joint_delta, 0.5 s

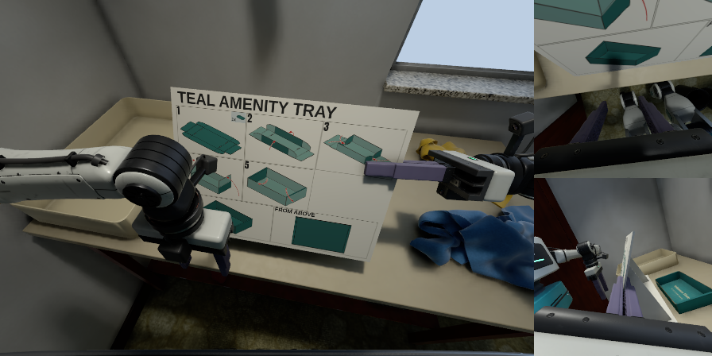R joints 82 82 -105 107 2 56 -83, 404 -184 236, 14 99 -7, 85 -16 -50, 3. L joints 75 38 -83 133 83 -97 84, 285 120 87, -5 1 -100, -17 -98 0, 70. Torso joints 355. Base. Head 0 50. Camera 146 0 519, 64 0 -77, 0 -100 0

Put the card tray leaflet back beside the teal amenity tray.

R422456483449526513400537 L499502501497511498498500 B500500500
